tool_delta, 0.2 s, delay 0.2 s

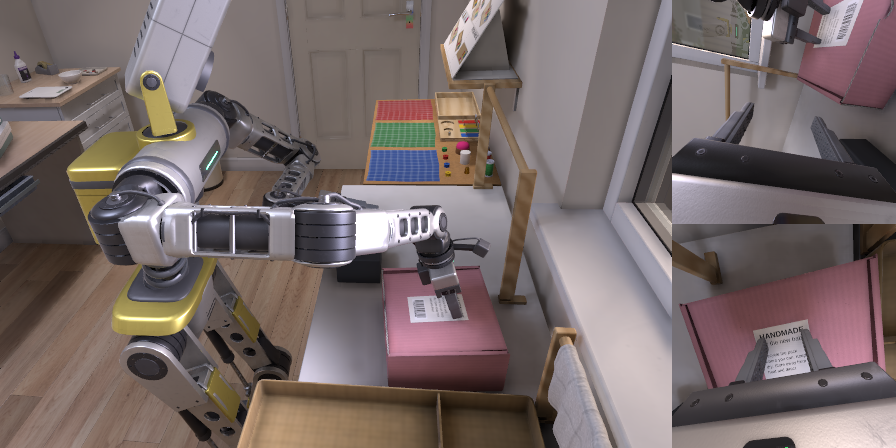R 197 692 739, 30 95 -1, -2 0 -100, 47. L 36 601 899, 97 24 -8, -24 97 2, 81. Base. Camera 810, -3 55 83, 100 6 0

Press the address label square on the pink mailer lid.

R497501494500500500500 L500500501500500500500
